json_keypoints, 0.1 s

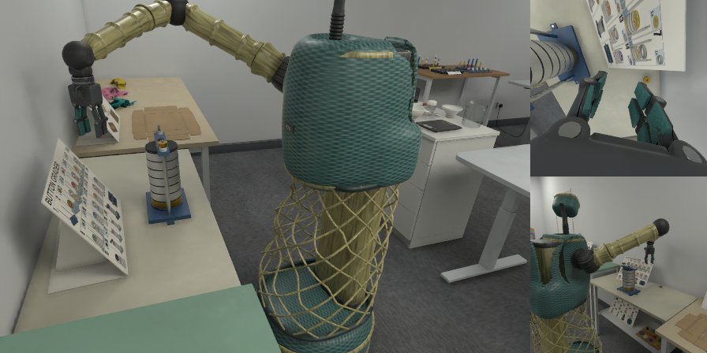R 791 -263 283, -1 1 -100, 79 -61 -1, 49. Base. Camera 812 995 698, -42 -79 -45, -89 45 4
{"arm": {"points": [792.3, -263.9, 402.8, 764.2, -242.0, 283.2, 818.6, -283.7, 282.4]}, "base": [0.0, 0.0, 0.000]}

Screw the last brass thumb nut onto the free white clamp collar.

{"arm": {"points": [820.5, -293.7, 386.3, 787.6, -284.1, 266.3, 853.5, -302.9, 266.3]}}
